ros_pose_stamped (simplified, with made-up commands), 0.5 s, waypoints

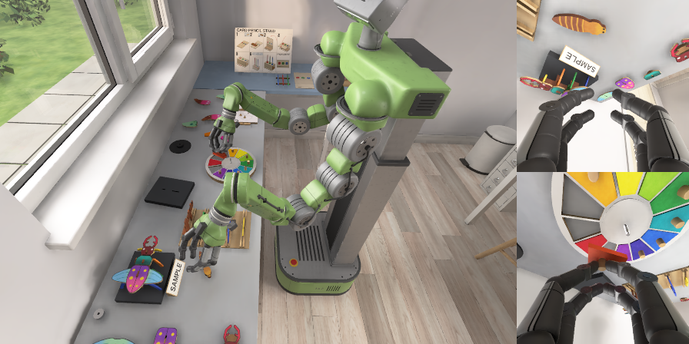R 527 -90 103, 32 41 -85, -80 60 -1, 6, tips 18 -12 146, 18 11 146, -18 6 144, -18 -6 144. L 529 457 154, 50 39 -77, -61 79 0, 25, tips 18 21 146, 18 -21 147, -18 -20 147, -18 20 147. Base. Camera 355 803 840, -1 -72 -70, -100 0 2
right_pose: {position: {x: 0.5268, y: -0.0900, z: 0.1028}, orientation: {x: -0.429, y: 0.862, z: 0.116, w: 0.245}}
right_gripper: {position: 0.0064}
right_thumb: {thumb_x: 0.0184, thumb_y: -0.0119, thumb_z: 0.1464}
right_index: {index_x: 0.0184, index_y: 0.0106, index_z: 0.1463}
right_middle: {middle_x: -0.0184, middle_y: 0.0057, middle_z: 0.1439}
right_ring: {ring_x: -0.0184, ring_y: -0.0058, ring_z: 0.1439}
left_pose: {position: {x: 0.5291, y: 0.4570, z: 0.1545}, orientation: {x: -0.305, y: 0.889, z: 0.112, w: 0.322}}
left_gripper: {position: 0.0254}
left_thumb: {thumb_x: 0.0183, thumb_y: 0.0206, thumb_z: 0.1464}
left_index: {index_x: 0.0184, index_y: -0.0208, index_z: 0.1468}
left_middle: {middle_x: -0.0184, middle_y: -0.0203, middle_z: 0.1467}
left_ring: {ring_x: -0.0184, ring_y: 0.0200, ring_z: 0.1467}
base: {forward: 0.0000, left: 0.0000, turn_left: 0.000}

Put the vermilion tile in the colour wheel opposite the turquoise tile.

right_pose: {position: {x: 0.5459, y: -0.1259, z: 0.0605}, orientation: {x: -0.534, y: 0.801, z: 0.141, w: 0.230}}
right_gripper: {position: 0.0000}
right_thumb: {thumb_x: 0.0184, thumb_y: -0.0003, thumb_z: 0.1414}
right_index: {index_x: 0.0184, index_y: -0.0055, index_z: 0.1392}
right_middle: {middle_x: -0.0184, middle_y: -0.0039, middle_z: 0.1393}
right_ring: {ring_x: -0.0184, ring_y: 0.0039, ring_z: 0.1393}
left_pose: {position: {x: 0.5291, y: 0.4567, z: 0.1545}, orientation: {x: -0.305, y: 0.889, z: 0.112, w: 0.322}}
left_gripper: {position: 0.0256}
left_thumb: {thumb_x: 0.0183, thumb_y: 0.0208, thumb_z: 0.1464}
left_index: {index_x: 0.0184, index_y: -0.0211, index_z: 0.1469}
left_middle: {middle_x: -0.0184, middle_y: -0.0206, middle_z: 0.1469}
left_ring: {ring_x: -0.0184, ring_y: 0.0203, ring_z: 0.1468}
base: {forward: -0.0001, left: 0.0002, turn_left: 0.000}
